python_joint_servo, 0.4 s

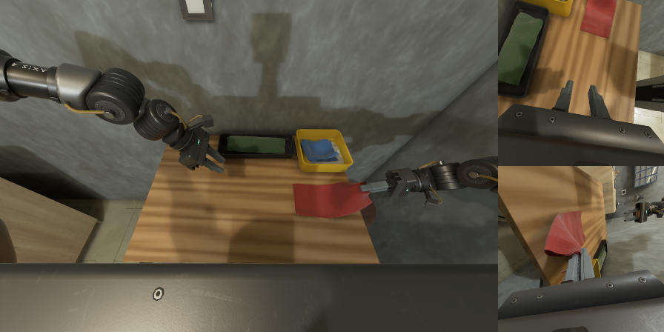R joints 61 81 -90 97 -37 55 -63, 385 -388 92, 2 91 -41, 1 41 91, 3. L joints 110 37 -119 127 -32 5 88, 426 90 175, -1 -58 -82, -100 2 0, 30. Torso joints 717. Base. Head 0 55. Camera 122 0 602, 57 0 -82, 0 -100 0
right.servo_j([1.069, 1.410, -1.576, 1.689, -0.649, 0.962, -1.101])
right.gripper.move(0.003)
left.servo_j([1.912, 0.648, -2.074, 2.219, -0.563, 0.081, 1.536])
left.gripper.move(0.030)
torso.move(0.717)
base.move(0.000, 0.000, 0.000)
head.move(0.001, 0.961)

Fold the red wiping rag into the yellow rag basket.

right.servo_j([1.242, 1.455, -1.460, 1.944, -0.866, 0.689, -0.916])
right.gripper.move(0.000)
left.servo_j([1.912, 0.647, -2.073, 2.218, -0.563, 0.081, 1.536])
